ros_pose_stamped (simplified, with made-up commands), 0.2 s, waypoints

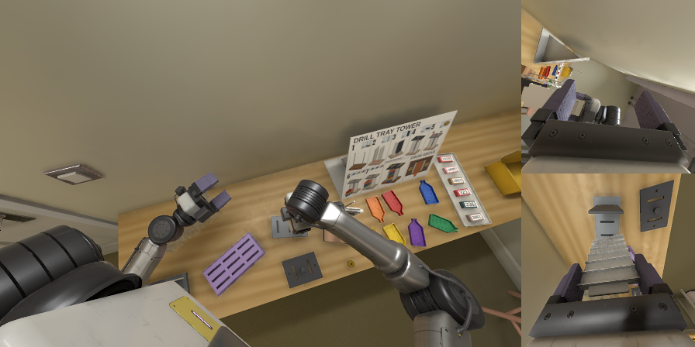R 362 12 262, 1 0 -100, -68 -74 0, 77. L 293 235 317, 96 -26 4, 3 27 96, 94. Base. Camera 208 32 867, 32 22 -92, 56 -83 0
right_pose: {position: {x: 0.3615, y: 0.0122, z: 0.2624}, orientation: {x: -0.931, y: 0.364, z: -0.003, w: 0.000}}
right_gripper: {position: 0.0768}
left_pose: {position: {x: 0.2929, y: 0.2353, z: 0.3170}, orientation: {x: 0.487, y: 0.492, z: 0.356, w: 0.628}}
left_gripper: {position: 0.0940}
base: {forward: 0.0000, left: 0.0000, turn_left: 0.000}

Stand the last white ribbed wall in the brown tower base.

right_pose: {position: {x: 0.3768, y: -0.0137, z: 0.3044}, orientation: {x: -0.960, y: 0.281, z: -0.001, w: -0.003}}
right_gripper: {position: 0.0668}
left_pose: {position: {x: 0.2932, y: 0.2350, z: 0.3171}, orientation: {x: 0.487, y: 0.492, z: 0.356, w: 0.628}}
base: {forward: -0.0001, left: 0.0001, turn_left: 0.000}
